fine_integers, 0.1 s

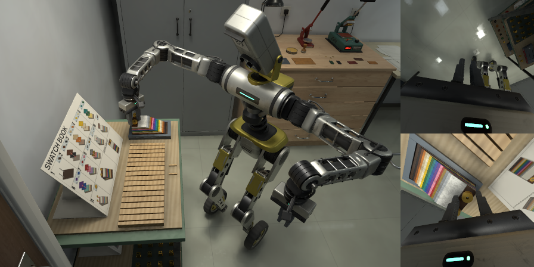R 420 -389 107, -1 0 -100, 99 13 -1, 39. L 419 400 178, 0 0 -100, 1 -100 0, 14. Base. Camera 958 520 915, -56 -51 -65, -70 71 5
42022,-38895,10660,-20690,-23555,45,3925,41906,39995,17840,31411,88,-19,1394,0,0,0

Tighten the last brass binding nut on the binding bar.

41405,-38743,12687,-20683,-23567,77,3925,41909,39996,17872,31410,90,-17,1394,-2,2,0
